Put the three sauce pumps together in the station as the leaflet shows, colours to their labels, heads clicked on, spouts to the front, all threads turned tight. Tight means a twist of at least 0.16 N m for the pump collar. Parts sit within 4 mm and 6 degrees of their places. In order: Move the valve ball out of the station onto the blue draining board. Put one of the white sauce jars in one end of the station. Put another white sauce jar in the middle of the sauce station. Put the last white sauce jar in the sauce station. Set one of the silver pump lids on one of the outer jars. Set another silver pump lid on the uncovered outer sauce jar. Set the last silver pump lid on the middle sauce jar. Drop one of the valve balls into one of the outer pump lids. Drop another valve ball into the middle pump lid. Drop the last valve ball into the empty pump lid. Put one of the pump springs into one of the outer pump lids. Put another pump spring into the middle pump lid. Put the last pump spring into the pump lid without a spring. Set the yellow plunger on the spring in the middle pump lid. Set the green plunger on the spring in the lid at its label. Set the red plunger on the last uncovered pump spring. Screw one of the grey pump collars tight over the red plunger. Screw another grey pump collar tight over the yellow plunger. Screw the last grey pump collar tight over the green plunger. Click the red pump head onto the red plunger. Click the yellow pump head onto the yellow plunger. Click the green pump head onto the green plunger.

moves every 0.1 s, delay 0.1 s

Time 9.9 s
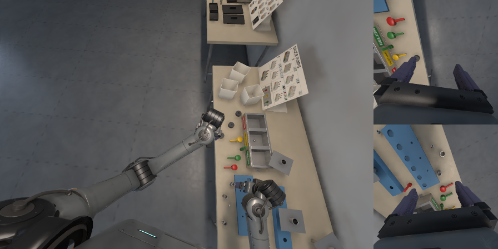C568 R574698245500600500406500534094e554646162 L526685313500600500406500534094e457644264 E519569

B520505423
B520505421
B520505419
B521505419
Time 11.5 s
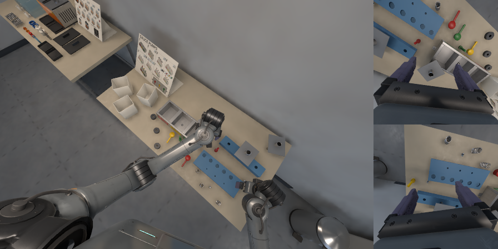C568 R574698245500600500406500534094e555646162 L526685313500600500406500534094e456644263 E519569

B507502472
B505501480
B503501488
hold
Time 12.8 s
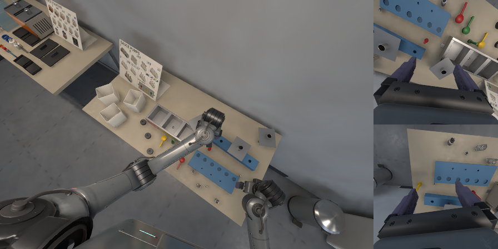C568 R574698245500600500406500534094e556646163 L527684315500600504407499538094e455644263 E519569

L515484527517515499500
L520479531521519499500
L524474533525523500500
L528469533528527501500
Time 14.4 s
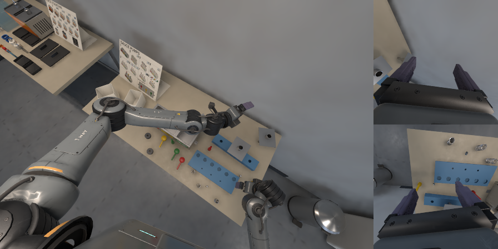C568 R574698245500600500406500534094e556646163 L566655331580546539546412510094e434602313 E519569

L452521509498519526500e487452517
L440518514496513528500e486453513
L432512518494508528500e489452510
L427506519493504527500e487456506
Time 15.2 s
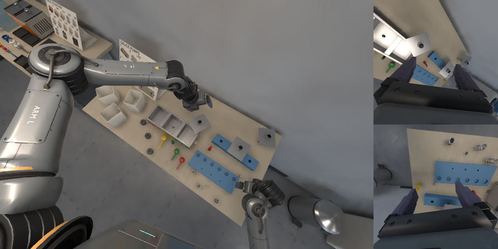C568 R574698245500600500406500534094e556647162 L510662345532594510595468502094e422565320 E519569

L442482507494492517500e492474497
L450481505494492514500e493478497
L459483503495493512500e494483497
L469485501496494509500e495486497
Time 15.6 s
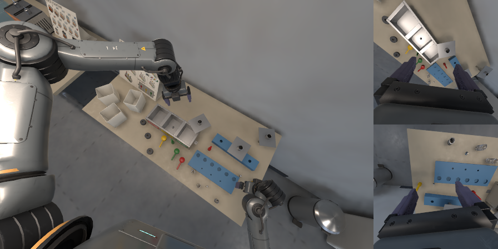C568 R574698245500600500406500534094e556646163 L486654348508600503599492515094e418555318 E519569

L479490500497495506500
L489494500499497504500
L497498500
hold
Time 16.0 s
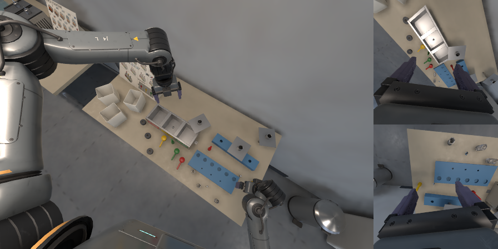C568 R574698245500600500406500534094e556646162 L478650348500600500598500520094e417553318 E519569

hold
L500500500
hold
R500500502500499500500
R500499505500496499500
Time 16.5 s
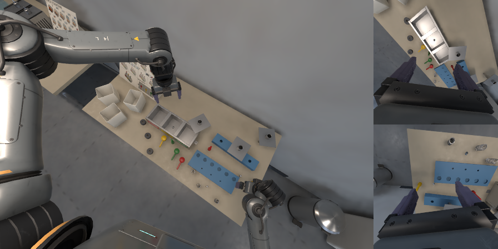C568 R574698245500600500406500533094e556646163 L478650348500600500598500520094e417553318 E519569

R500497511501493498500
R501495517502489496500
R501493523502485495500e512501511
R500491527502482494500e513501514
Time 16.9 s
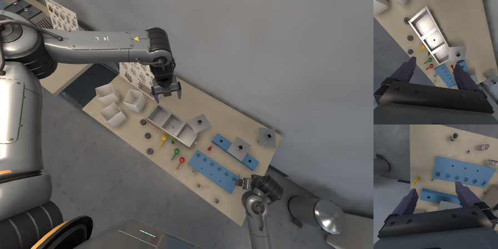C568 R574696252505600502402505517094e561647166 L478650348500600500598500520094e417553318 E519569

R499490531502478492500e517501516
R499489534502475491500
R498487536502472489500
R497485537502470487500e526497522
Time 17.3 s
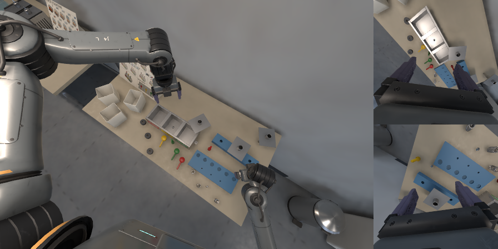C568 R574691267518598509404519480094e571647175 L478650348500600500598500520094e417553318 E519569

R497485537501467486500
R496485535500465485500
R497486533499464482500e531489525
R498488530498464480500e532486525
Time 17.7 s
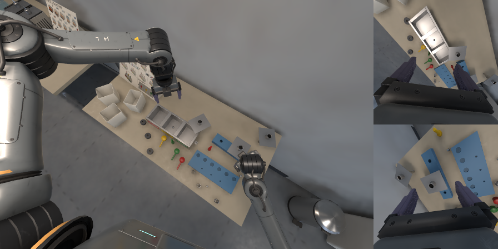C568 R573684283534592522434540436094e584643186 L478650348500600500598500520094e417553318 E519569

R500489526496463480500
R502490523495463479500
R504492519495463478500
R504493516495464480500e532472522
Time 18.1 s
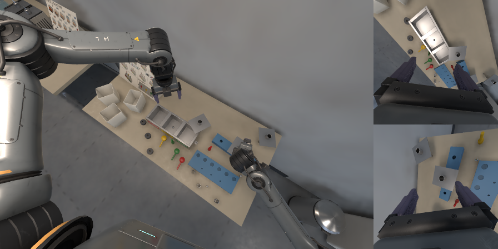C568 R574680293546580538495546411094e601633198 L478650348500600500598500520094e417553318 E519569

R500495513495466485500e526473519
R494497508496469490500e525469517
R490498502496472495500e524468516
R486500495495475500500e521469513
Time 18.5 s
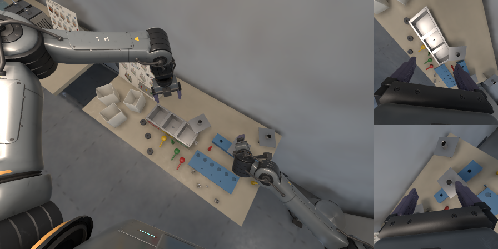C568 R572678297537576554544537418094e613619207 L478650348500600500598500520094e417553318 E519569

R484503488493478504500e519469510
R486505480491482506500e517469508
R490506472488485507500e515470506
R494507466486487506500e514470504
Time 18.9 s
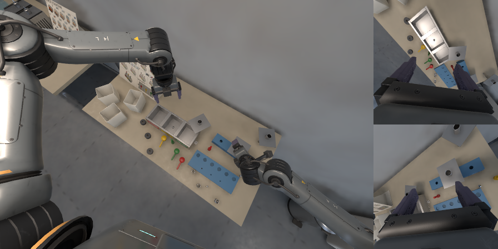C568 R566680289515585551564531430094e621605210 L478650348500600500598500520094e417553318 E519569

R500507461485490505500e512471502
R504505459485493505500e511472499
R508503458484496504500e509476498
R510502458484498503500e507478498
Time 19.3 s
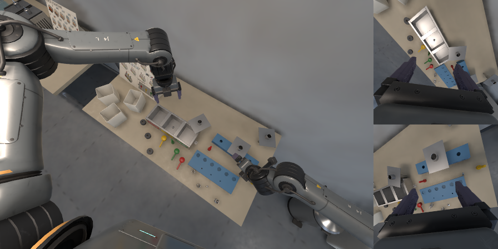C568 R568682271504595532570520432094e626593209 L478650348500600500598500520094e417553318 E519569

R510500461485499502500e506481498
R510499464486500502500e505483497
R509498467488501502500e503486495
R508497472490501501500e503489495
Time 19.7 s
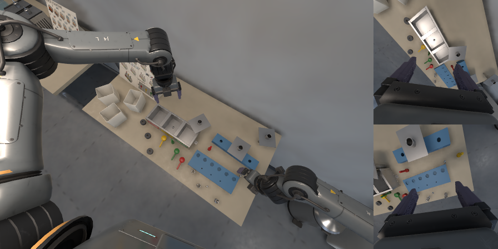C568 R572682254501599511570508429094e628585207 L478650348500600500598500520094e417553318 E519569

R506497477491501500500e503492498
R505497483493501500500e502492500
R503498488495501500500
R502499493
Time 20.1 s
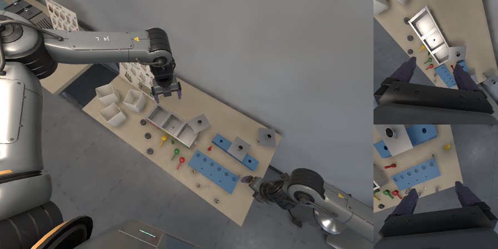C568 R574680246500600501569500428094e629582206 L478650348500600500598500520094e417553318 E519569

hold
hold
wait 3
R500503500e500502501 L500503500e500503500
R500508500e500507501 L500508500e500508500
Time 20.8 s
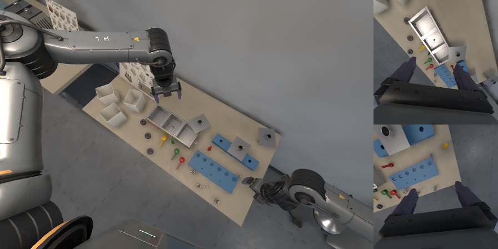C568 R574680245500600500569500428094e629582206 L478650348500600500598500520094e417553318 E519569

R500513500e500513500 L500513500e500513500
R500517500e500518500 L500517500e500517500
R500521500e500521500 L500521500e500521500
R500525499e500523500 L500525500e500524500
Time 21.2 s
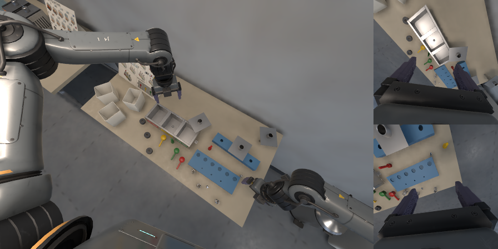C568 R574680245500600500569500428094e629583206 L478650348500600500598500520094e417554318 E519569

R500527500e499525500 L500527500e500525501
R499523500e500522500 L500522500e500521500
R499521500e500520500 L500520500e500520500
R500519500e500519500 L500520500e500519500
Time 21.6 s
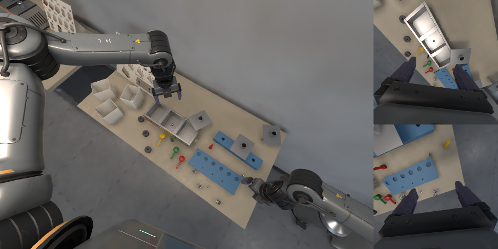C568 R574682245500600500569500428094e629584206 L478652348500600500598500520094e417555318 E519569

R500518500e500518500 L499519500e499519500
R500517500e500518500 L500517500e499518500
R500518500e500518500 L500518500e500518500
R500518500e500518500 L500518500e500518500
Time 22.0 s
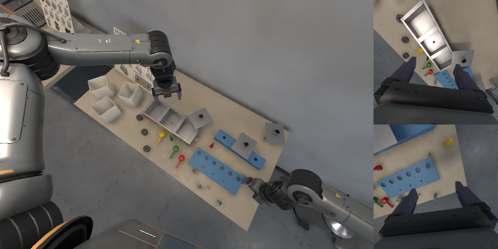C568 R574682245500600500569500428094e629584206 L478652348500600500598500520094e417555318 E519569

R500518500e500518500 L500518500e500518500
R500518500e500518500 L500518500e500518500
R500518500e500518500 L500518500e500518500
R500517500e500518500 L500517500e500517500
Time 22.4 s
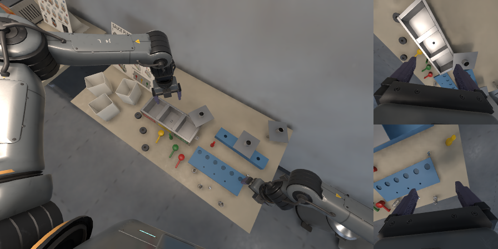C568 R574682245500600500569500428094e629584206 L478652348500600500598500520094e417555318 E519569

R500518500e500518500 L500518500e500518500
R500518500e500518500 L500518500e500518500
R500518500e500518500 L500518500e500518500
R500518500e500518500 L500518500e500518500
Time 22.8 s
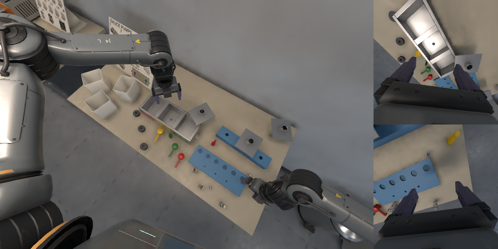C568 R574682245500600500569500428094e629584206 L478652348500600500598500520094e417555318 E519569

R500517500e500518500 L500517500e500518500
R500518500e500519500 L500518500e500518500
R500519500e500519500 L500519500e500519500
R500518500e500518500 L500518500e500519500
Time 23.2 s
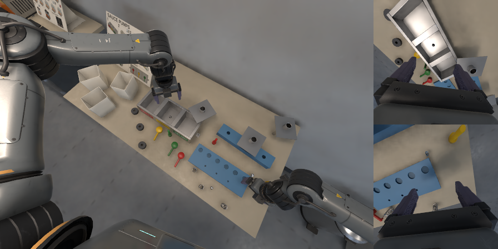C568 R574682245500600500569500428094e629584206 L478652348500600500598500520094e417555318 E519569

R500515500e500517499 L500515500e499517499
R500511500e501514499 L500510500e499513499
Re500508500 L500505500
hold
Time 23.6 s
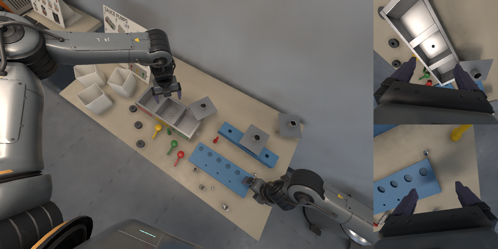C568 R574680245500600500569500428094e629582206 L478650348500600500598500520094e417553318 E519569

hold
hold
hold
R500501500 L500499500500500500460
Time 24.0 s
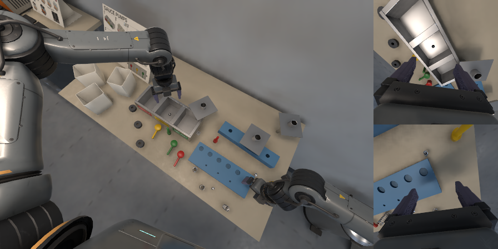C568 R574680245500600500569500428094e629582206 L478650348500600500598500520094e417553318 E519569

L500486500500499500460
L499472500500497500460
L498460501500495500460e495474493
L496454500499494500466e497469491
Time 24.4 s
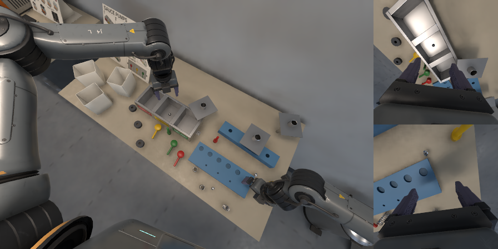C568 R574680245500600500569500428094e629582206 L478639348500600500597500525058e415546316 E519569

L496461500499494500500e494478492
L496477500500494500500e494492496
L497509500500494500500e497508502
L498539500500494500500e501522507
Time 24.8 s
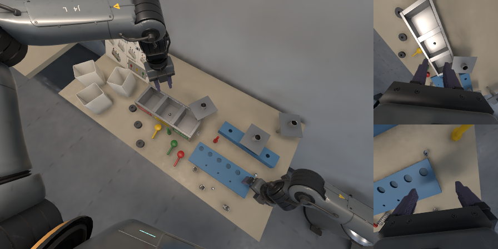C568 R574680245500600500569500428094e629582206 L476630349500600500594500534038e413542314 E519569

L498553499499494500500e503527508
L498553500500494500500
L498552501500494500500
L498552500500494500500
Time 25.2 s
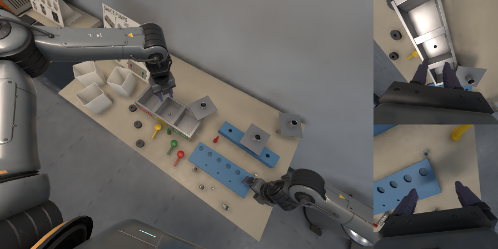C568 R574680245500600500569500428094e629582206 L475653349500600499591500542038e415554318 E519569

L499552500501494500500
L500552500501494500500
L500550500500495499500e510526504
L500546500500495499500
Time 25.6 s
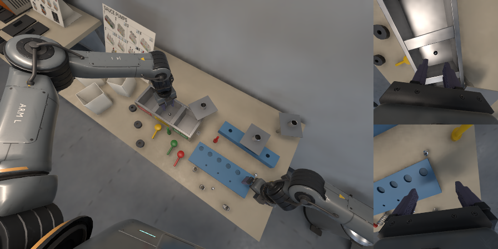C568 R574680245500600500569500428094e629582206 L475676348500600499587500550038e419567320 E519569

L500536500500496500500
L500524499500497500500
L500512500
hold
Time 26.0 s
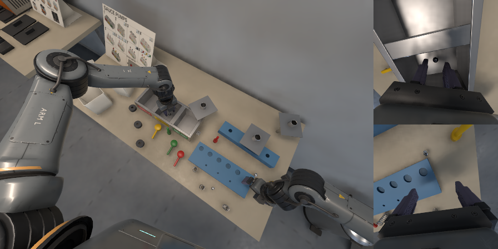C568 R574680245500600500569500428094e629582206 L475688348500600499584500554038e422575320 E519569

hold
hold
hold
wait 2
L500508500501500500493
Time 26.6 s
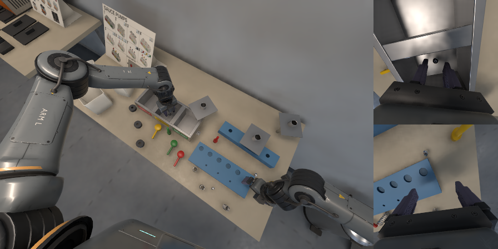C568 R574680245500600500569500428094e629582206 L475688348500600499584500554038e422575320 E519569

L500516500501500501490
L500518499
L500514499
L500508500
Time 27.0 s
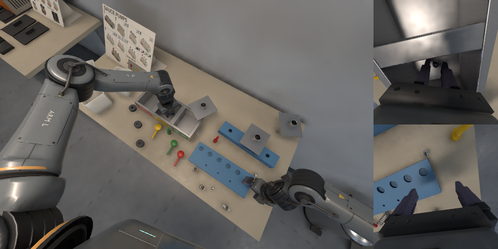C568 R574680245500600500569500428094e629582206 L475694348500600500584500554028e424579319 E519569

hold
hold
L500499500500500500480
hold
hold
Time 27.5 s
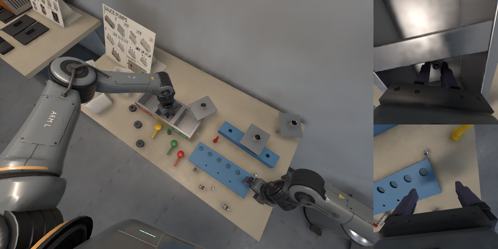C568 R574680245500600500569500428094e629582206 L475695348499600500584500554028e425579319 E519569

hold
hold
hold
hold
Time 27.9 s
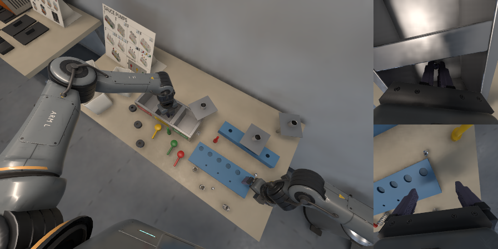C568 R574680245500600500569500428094e629582206 L475695348499600500584500554013e425579319 E519569

hold
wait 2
L500488500
L500474500
L499466501
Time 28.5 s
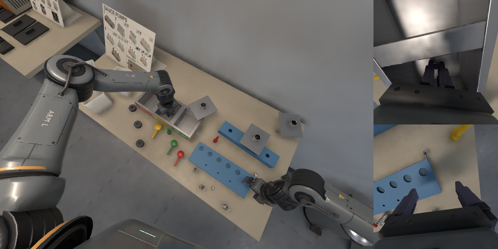C568 R574680245500600500569500428094e629582206 L475689348500600500584500554013e422576319 E519569

L500465500500500500500
L501465498e492476500
L504467494
L512473482
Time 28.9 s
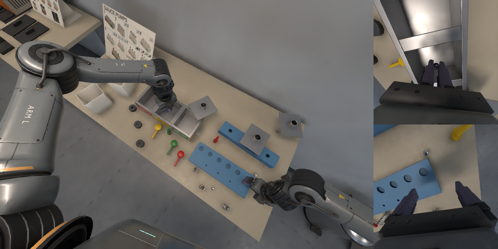C568 R574680245500600500569500428094e629582206 L475674347500600501584500554013e418566319 E519569

L522480469
L528488460
L530494457
L530497457
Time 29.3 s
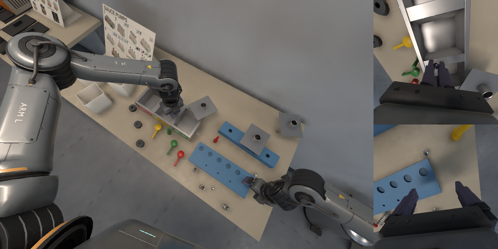C568 R574680245500600500569500428094e629582206 L486668331500600501584500554013e422564320 E519569

L530498457e524502502
L530500457e526501502
L530503457e530505501
L529508458e533509500
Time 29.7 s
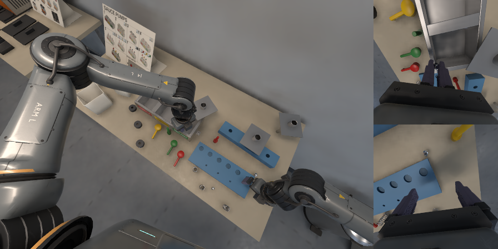C568 R574680245500600500569500428094e629582206 L499668312500600501584500554013e434565320 E519569

L529512459
L529516459
L528518459
L528518460500500499500
